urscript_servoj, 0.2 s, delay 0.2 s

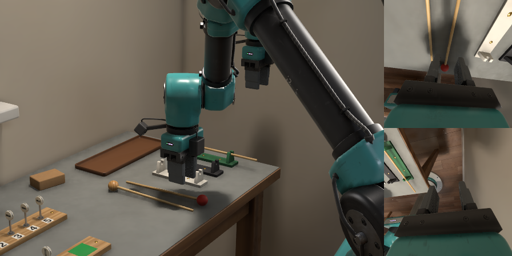R joints 21 27 99 -24 50 -2, 546 -541 173, -1 1 -100, -7 -100 -1, 44. L joints -37 56 104 -28 36 57, 540 -115 60, -1 1 -100, -9 -100 -1, 32. Camera -96 1032 622, 45 -83 -33, -88 -47 1
servoj([0.3611, 0.4679, 1.7268, -0.4203, 0.8792, -0.0271]) # right
rq_move(134) # right
servoj([-0.6429, 0.9716, 1.8233, -0.4861, 0.6303, 0.9944]) # left
rq_move(167) # left

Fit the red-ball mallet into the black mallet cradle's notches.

servoj([-0.6111, 1.0418, 1.7995, -0.5446, 0.5787, 1.0256]) # left
